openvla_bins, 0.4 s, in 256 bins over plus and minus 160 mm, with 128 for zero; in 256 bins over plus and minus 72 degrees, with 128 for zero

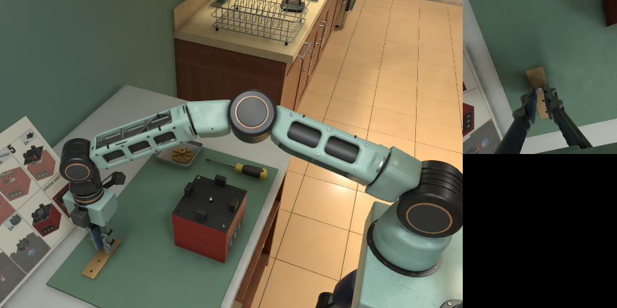R -315 220 942, -5 74 67, 93 27 -23, 16. Base. Camera 855, 5 -74 -67

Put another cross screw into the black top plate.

128 133 132 128 128 128 29 128 128 128
